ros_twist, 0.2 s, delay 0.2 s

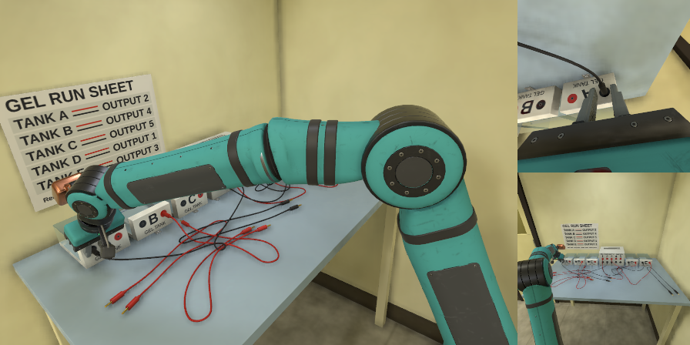R 934 149 60, 55 -12 -83, 21 98 -1, 25. Camera 259 506 505, 46 -80 -40, -88 -47 -7

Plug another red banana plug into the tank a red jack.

twist: {linear: {x: -0.114, y: 0.023, z: 0.025}, angular: {x: 0.01, y: 0.03, z: 1.00}}
gripper: {position: 0.025}
